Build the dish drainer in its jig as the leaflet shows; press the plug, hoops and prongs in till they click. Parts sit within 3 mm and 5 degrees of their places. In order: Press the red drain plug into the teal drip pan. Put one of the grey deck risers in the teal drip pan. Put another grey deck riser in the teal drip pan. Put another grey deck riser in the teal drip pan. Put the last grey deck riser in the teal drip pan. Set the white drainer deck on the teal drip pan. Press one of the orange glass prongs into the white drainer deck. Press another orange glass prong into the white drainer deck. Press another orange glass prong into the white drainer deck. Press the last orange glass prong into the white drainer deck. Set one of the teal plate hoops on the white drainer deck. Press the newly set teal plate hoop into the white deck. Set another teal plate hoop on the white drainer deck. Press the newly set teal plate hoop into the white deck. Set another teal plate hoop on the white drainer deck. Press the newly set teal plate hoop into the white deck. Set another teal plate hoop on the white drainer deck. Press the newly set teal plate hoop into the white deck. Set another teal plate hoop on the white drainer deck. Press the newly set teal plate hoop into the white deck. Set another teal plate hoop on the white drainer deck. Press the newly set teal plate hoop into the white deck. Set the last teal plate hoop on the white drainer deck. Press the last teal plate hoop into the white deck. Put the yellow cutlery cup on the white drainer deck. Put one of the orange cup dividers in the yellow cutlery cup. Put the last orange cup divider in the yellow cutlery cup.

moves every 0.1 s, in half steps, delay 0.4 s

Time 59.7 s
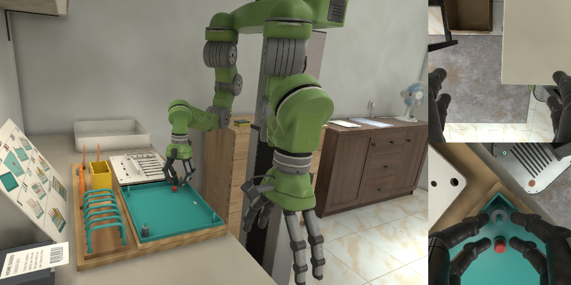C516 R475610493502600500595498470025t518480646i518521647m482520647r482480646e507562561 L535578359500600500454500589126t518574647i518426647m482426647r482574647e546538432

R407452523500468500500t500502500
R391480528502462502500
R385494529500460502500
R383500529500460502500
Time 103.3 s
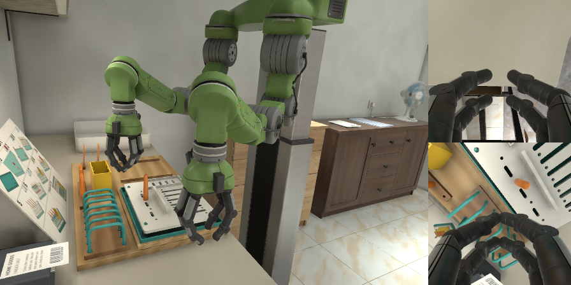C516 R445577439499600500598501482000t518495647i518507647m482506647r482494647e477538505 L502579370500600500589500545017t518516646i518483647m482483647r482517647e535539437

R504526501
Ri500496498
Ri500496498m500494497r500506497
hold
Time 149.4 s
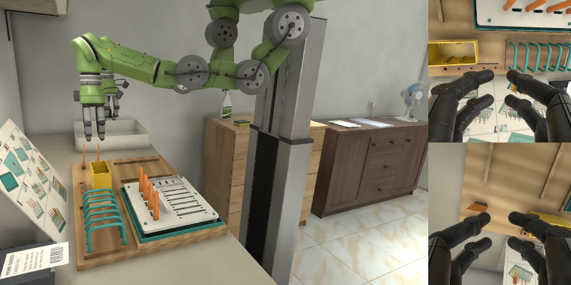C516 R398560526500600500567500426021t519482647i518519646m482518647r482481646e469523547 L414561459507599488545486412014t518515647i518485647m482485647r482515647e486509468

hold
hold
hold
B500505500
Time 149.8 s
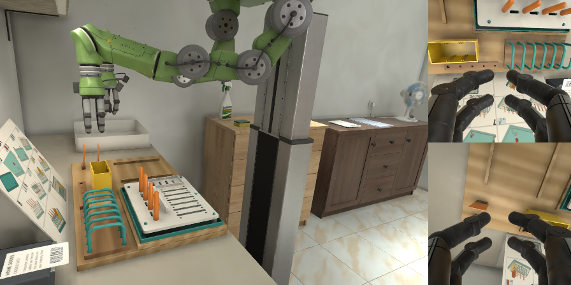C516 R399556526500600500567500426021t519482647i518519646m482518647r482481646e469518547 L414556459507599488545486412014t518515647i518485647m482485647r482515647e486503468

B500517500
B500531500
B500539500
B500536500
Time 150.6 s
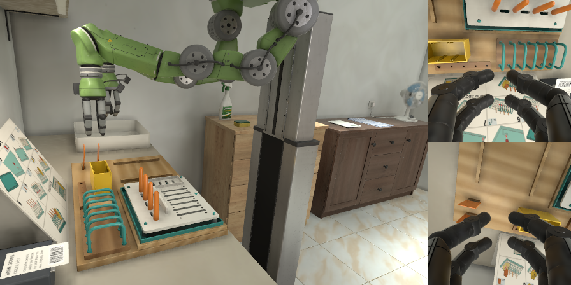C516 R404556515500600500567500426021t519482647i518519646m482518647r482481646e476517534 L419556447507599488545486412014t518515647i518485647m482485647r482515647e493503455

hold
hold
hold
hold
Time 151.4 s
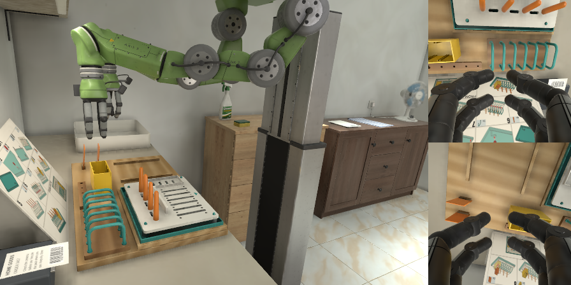C516 R406556512500600500567500426021t519482647i518519646m482518647r482481646e477517532 L421556445507599488545486412014t518515647i518485647m482485647r482515647e494503454

L501558504
L502588502
L500600500
L498608502
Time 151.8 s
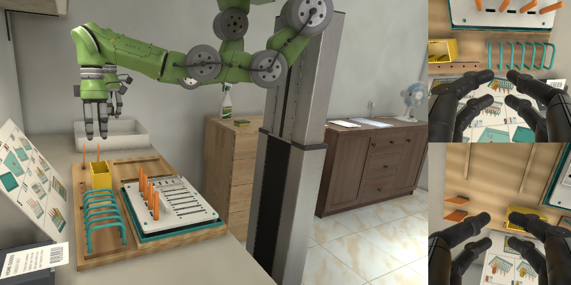C516 R406556511500600500567500426021t519482647i518519646m482518647r482481646e477517532 L421556444507599488545486412014t518515647i518485647m482485647r482515647e494504454

L499602506498500502500
L501582506
L503558504
L502530500
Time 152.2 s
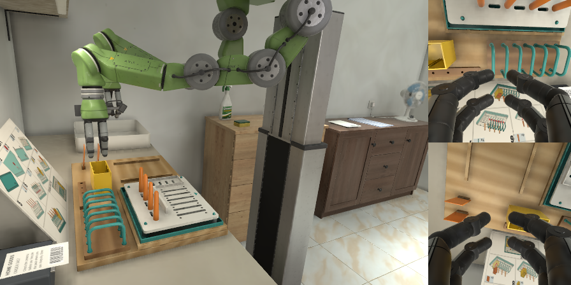C516 R406555511500600500567500426021t519482647i518519646m482518647r482481646e477517532 L421572445508599488545486412014t518515647i518485647m482485647r482515647e493510454

hold
hold
hold
hold
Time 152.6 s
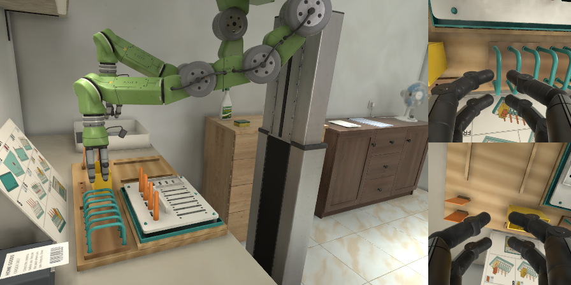C516 R406556511500600500567500426021t519482647i518519646m482518647r482481646e477517532 L420591445508599487545485412014t518515647i518485647m482485647r482515647e492514454

hold
hold
L504498499
hold
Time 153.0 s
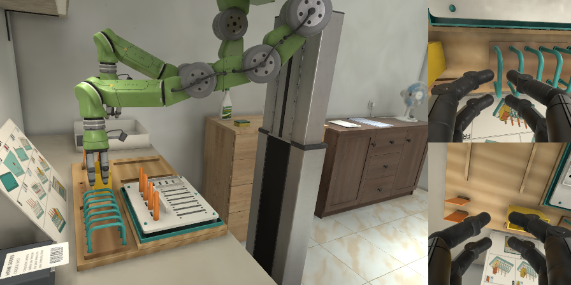C516 R406555511500600500567500426021t519482647i518519646m482518647r482481646e477517532 L420591445507599487545485412014t518515647i518485647m482485647r482515647e492514454

hold
L505512493
L506524491500500502500
L507530493
L503524495t500497500i500503500m500503500r500497500
L504516497t500495500i500505500m500505500r500495500
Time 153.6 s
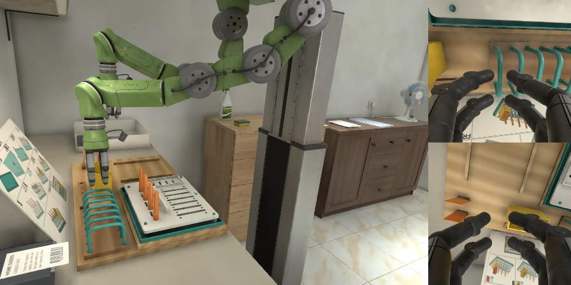C516 R406555511500600500567500426021t519482647i518519646m482518647r482481646e477517532 L420592445507599487545486412014t518515647i518485647m482485647r482515647e492515454

L504508499t500495500m500505500r500494500
Lt500495500i500505500m500505500r500494500
L504500499t500495500i500502500m500505500r500497500
Lt500496498i500506497m500506497r500494497
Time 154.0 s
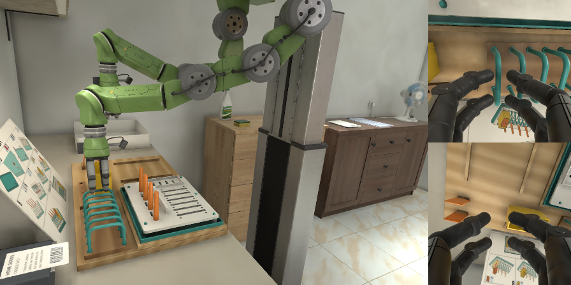C516 R406555511500600500567500426021t519482647i518519646m482518647r482481646e477517532 L420598444506599487545486412012t518514647i518486647m482486647r482514647e491515454

Lt500493496i500513494m500512494r500488494
Lt500489494i500517491m500517491r500483491
L504494499i500516493
L504470499
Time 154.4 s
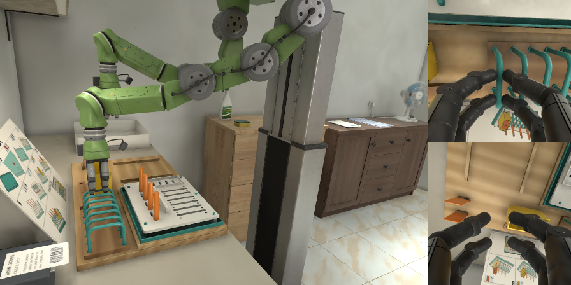C516 R406555511500600500567500426021t519482647i518519646m482518647r482481646e477517532 L420598444506599487545486412005t518510647i518489647m482489647r482510648e491516454

L504438499
L512408500
L528396497
L557410492
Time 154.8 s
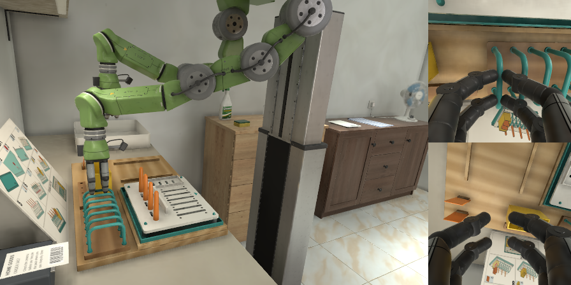C516 R406556511500600500567500426021t519482647i518519646m482518647r482481646e477517532 L420598444506599487545486412002t518509646i518491646m482491646r482509646e492516454

L587434484502500498500e572528493
L609470482
L616494481
L620510480
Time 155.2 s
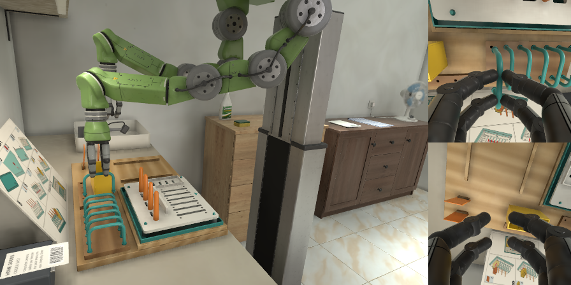C516 R406556511500600500567500426021t519482647i518519646m482518647r482481646e477517532 L422582444505599487545486412002t518509646i518491646m482491646r482509646e497515454

L620512480
L620514480
L621514482
L621514482
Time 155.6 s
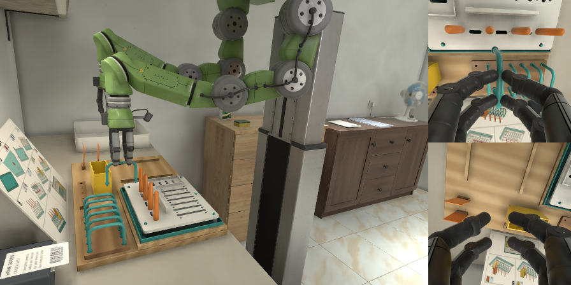C516 R406556511500600500567500426021t519482647i518519646m482518647r482481646e477517532 L442574441505599488545487412002t518509646i518491646m482491646r482509646e516523453

L621516482502500498500
L614520481
L603528483
L569538489
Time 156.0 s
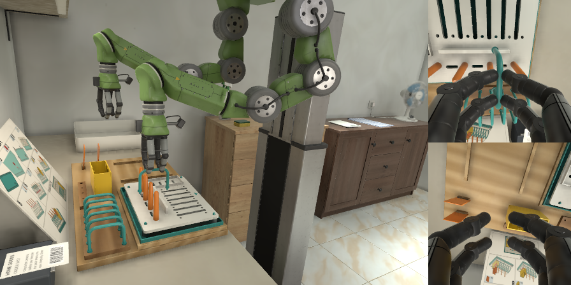C516 R406555511500600500567500426021t519482647i518519646m482518647r482481646e476517532 L470577436505599488545487412002t518509646i518491646m482491646r482509646e545530453

L532544496
L508530499
L502512500
L502502502
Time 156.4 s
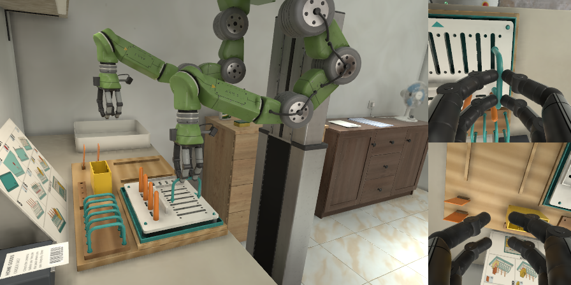C516 R406555511500600500567500426021t519482647i518519646m482518647r482481646e476517532 L490580433505599489545488412002t518509646i518491646m482491646r482509646e561531456

hold
hold
hold
L500510502498498500500
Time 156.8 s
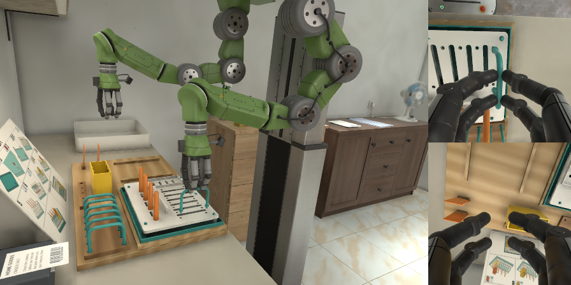C516 R406556511500600500567500426021t519482647i518519646m482518647r482481646e476517532 L493587432506599489545487412002t518509646i518491646m482491646r482509646e565533456

L498522502496498499500
L498526502
L500522502
hold
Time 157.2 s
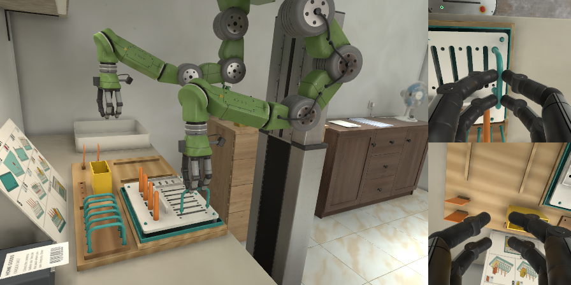C516 R406555511500600500567500426021t519482647i518519646m482518647r482481646e476517532 L494587433506599489545487412002t518509646i518491646m482491646r482509646e565533456

hold
L504500501
hold
Lr500485493
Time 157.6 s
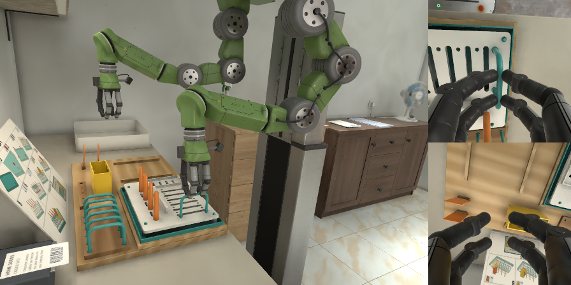C516 R406556511500600500567500426021t519482647i518519646m482518647r482481646e476517532 L493591433507599487546485412002t518509646i518491646m482491646r482509646e565535456

hold
L502502500
hold
L502502502
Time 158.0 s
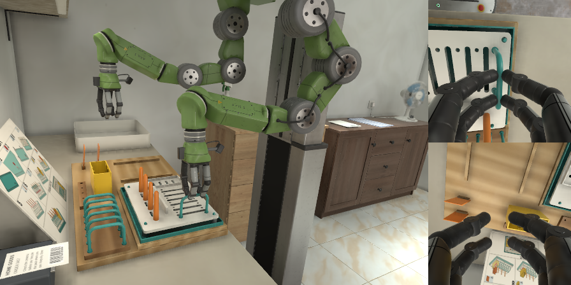C516 R406555511500600500567500426021t519482647i518519646m482518647r482481646e476517532 L493592433506599487546485412002t518509646i518491646m482491646r482509646e565535456

hold
hold
hold
L502500500t500495498i500508497m500508497r500492497
Lt500499500i500501500m500501500r500499500
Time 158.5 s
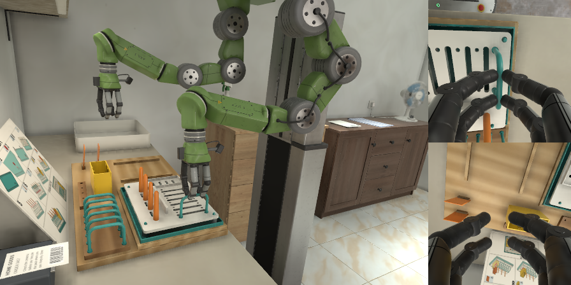C516 R406555511500600500567500426021t519482647i518519646m482518647r482481646e476517532 L493592433506599487546485412002t518509646i518491646m482491646r482509646e565535456

Lt500501500i500499500m500499500r500501500
Lt500501500i500498500m500498500r500501500
Lt500502499i500498499m500498499r500502499
Lt500503500i500497500m500497500r500502500
Lt500503500i500497500m500497500r500503500
Lm500498500r500503500
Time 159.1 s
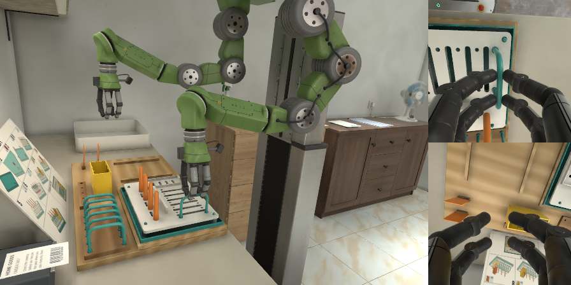C516 R406555511500600500567500426021t519482647i518519646m482518647r482481646e476517532 L493592433507599487546485412006t518511647i518489646m482489646r482511647e565535456

hold
Lt500501500m500499500
L502496502i500499500r500501500
L500488502
L500480502t500497500i500502500m500502500r500498500
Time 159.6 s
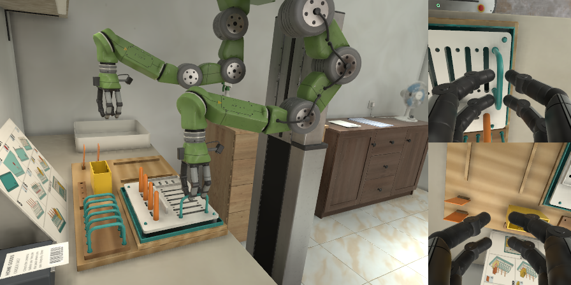C516 R406555511500600500567500426021t519482647i518519646m482518647r482481646e476517532 L493592433507599487546485412012t518514646i518486646m482486646r482514646e565535456

L502484500507500503500t500495500i500504500m500504500r500496500
L502494498511500506500i500504500r500496500
L504500497516500507500t500495500i500504500m500504500r500496500
L506500497514500508500t500495500i500504500m500504500r500496500
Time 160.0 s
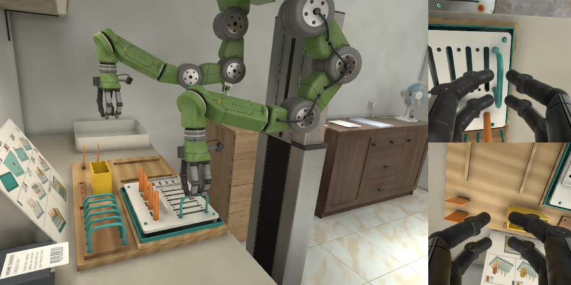C516 R406555511500600500567500426021t519482647i518519646m482518647r482481646e476517532 L493590433506599487546485412013t518514646i518485646m482485646r482515646e565534456

L504500497511498506500t500495500i500504500m500504500r500496500
L502502498509500504500i500505500m500504500r500495500
L502506500t500498500i500505500m500504500r500495500
L502514500t500497498i500505498m500503498r500496498e500510500
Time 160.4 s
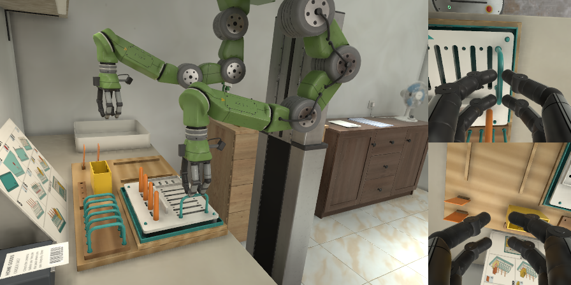C516 R406555511500600500567500426021t519482647i518519646m482518647r482481646e476517532 L493589433502600496546496411002t518508647i518490646m482490646r482510646e566534457

Re498500500 L502518500t500495498i500505497m500505498r500495498e500514500
L504522501t500494498i500508496m500508497r500493497
L504522501r500493497
hold
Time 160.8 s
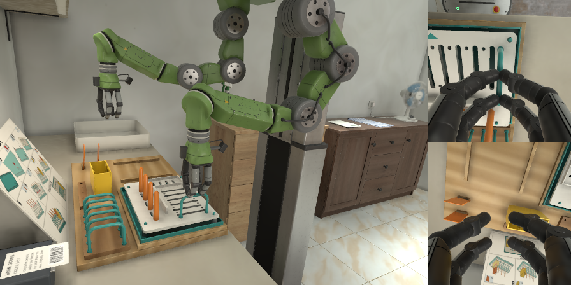C516 R406555511500600500567500426021t519482647i518519646m482518647r482481646e476517532 L493590433500600500546500411000t518504646i518493647m482493646r482506647e566535458

hold
L504496501
L502468502
L486436503
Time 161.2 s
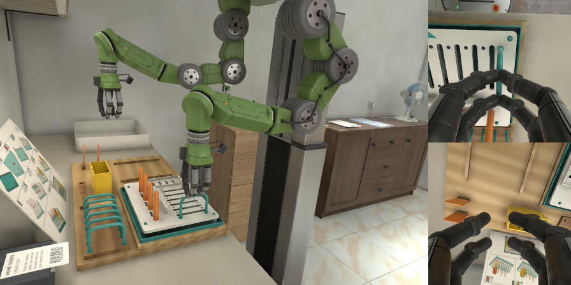C516 R407555511500600500567500426021t519482647i518519646m482518647r482481646e476517532 L493591433499600500546500411000t519504646i518493646m482493646r482505646e566536458

L468420504498498500500
L438444505496500499500t500498498i500505497m500503497r500497498
L412480506495500497500t500505499i500498499m500496499r500504500
L394502507495500497500t500510500i500493500m500492500r500509501
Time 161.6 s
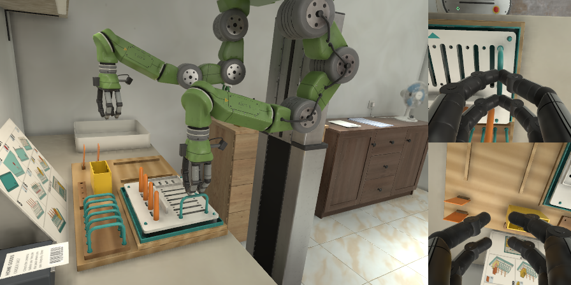C516 R406556511500600500567500426021t519482647i518519646m482518647r482481646e476518532 L493587433500600500546500411000t518504646i518493646m482494646r482504646e566535458

L391510506493500497500t500509501i500492501m500492501r500509501
L391512506494500499500t500506501i500494501
L394512509494500499500
L396512509
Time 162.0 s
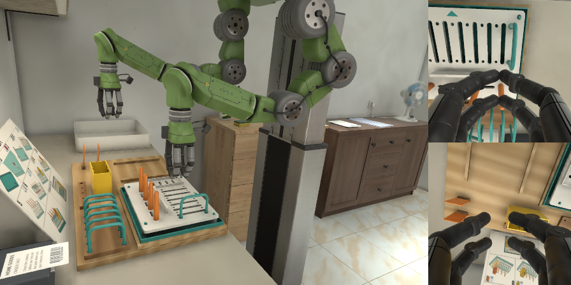C516 R407555511500600500567500426021t519482647i518519646m482518647r482481646e476517532 L478578434502600497546497411000t518507646i518492646m482492646r482507646e553530454

L398512509494500501500
L396512507494500501500
L396514507494502501500
L401520506494502501500
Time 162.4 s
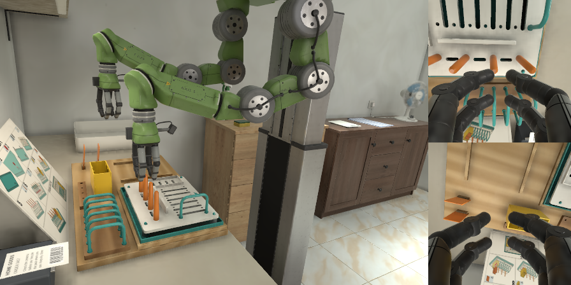C516 R406555511500600500567500426021t519482647i518519646m482518647r482481646e477517532 L453581435505600493546492412014t518515647i518485647m482485647r482515647e526527450

L413528504494500501500
L447536501496500503500
L480538500
L500526500
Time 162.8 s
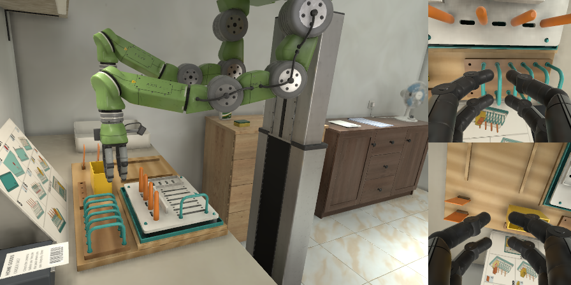C516 R406555511500600500567500426021t519482647i518519646m482518647r482481646e477518532 L431584437507599489545487412014t518515647i518485647m482485647r482515647e504520450

L504508499
hold
hold
hold
